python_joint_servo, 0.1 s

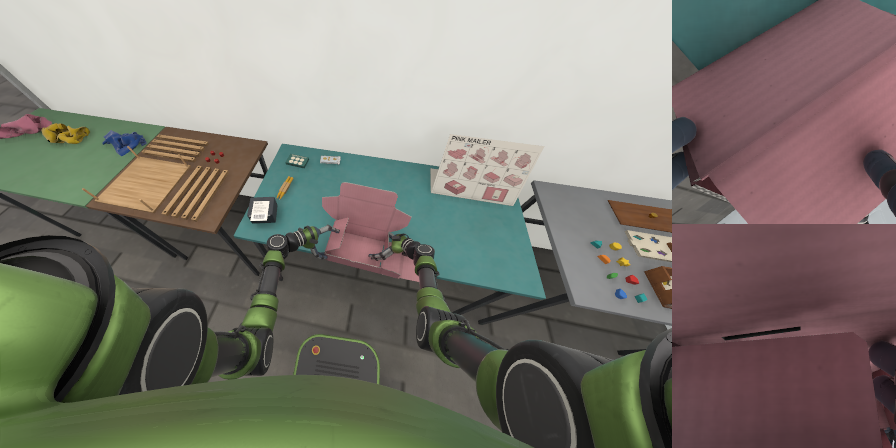R joints 8 13 51 77 -38 149, 583 -109 823, 11 80 -59, -99 17 3, 107, tips 0 -63 146, 12 60 147, -12 62 147. L joints 7 -3 82 85 -55 106, 527 94 898, 24 -64 -72, 72 -38 58, 104, tips 0 59 146, 12 -61 146, -12 -63 146. Torso joints 757. Base. Camera 97 9 1748, 53 7 -85, 14 -99 0
right.servo_j([0.132, 0.227, 0.886, 1.339, -0.658, 2.606])
right.gripper.move(0.107)
right.move_thumb(0.000, -0.063, 0.146)
right.move_index(0.012, 0.060, 0.147)
right.move_middle(-0.012, 0.062, 0.147)
left.servo_j([0.126, -0.055, 1.429, 1.481, -0.953, 1.854])
left.gripper.move(0.104)
left.move_thumb(0.000, 0.059, 0.146)
left.move_index(0.012, -0.061, 0.146)
left.move_middle(-0.012, -0.063, 0.146)
torso.move(0.757)
base.move(0.000, 0.000, 0.000)

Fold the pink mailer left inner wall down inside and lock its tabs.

right.servo_j([0.123, 0.223, 0.864, 1.388, -0.652, 2.491])
right.gripper.move(0.106)
right.move_thumb(0.000, -0.061, 0.146)
right.move_index(0.012, 0.064, 0.147)
right.move_middle(-0.012, 0.061, 0.147)
left.servo_j([0.093, 0.021, 1.397, 1.303, -1.016, 1.985])
left.gripper.move(0.088)
left.move_thumb(0.000, 0.056, 0.146)
left.move_index(0.012, -0.054, 0.147)
left.move_middle(-0.012, -0.055, 0.147)
torso.move(0.756)
